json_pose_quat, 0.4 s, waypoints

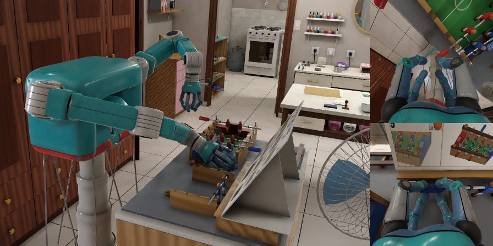R 537 107 72, 91 -3 -41, -30 -72 -62, 22, tips 0 -20 121, 20 0 123, 0 16 123, -15 0 122. L 269 358 184, -1 0 -100, 100 3 -1, 27, tips 0 20 123, 20 0 123, 0 -20 123, -20 0 123. Base. Camera 852 -1131 675, -36 87 -33, 92 39 4
{"right": {"position": [0.537, 0.107, 0.072], "rotation": [0.191, -0.775, 0.322, -0.510], "gripper": 0.022, "thumb": [0.000, -0.020, 0.121], "index": [0.020, 0.000, 0.123], "middle": [0.000, 0.016, 0.123], "ring": [-0.015, 0.000, 0.122]}, "left": {"position": [0.269, 0.358, 0.184], "rotation": [0.003, -0.698, -0.717, 0.002], "gripper": 0.027, "thumb": [0.000, 0.020, 0.123], "index": [0.020, 0.000, 0.123], "middle": [0.000, -0.020, 0.123], "ring": [-0.020, 0.000, 0.123]}, "base": [0.000, 0.000, 0.000]}

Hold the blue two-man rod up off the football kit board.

{"right": {"position": [0.537, 0.106, 0.079], "rotation": [0.185, -0.782, 0.324, -0.500], "gripper": 0.007, "thumb": [0.000, 0.003, 0.108], "index": [-0.018, 0.000, 0.095], "middle": [0.000, -0.020, 0.095], "ring": [0.018, 0.000, 0.095]}, "left": {"ring": [-0.021, 0.000, 0.124]}}
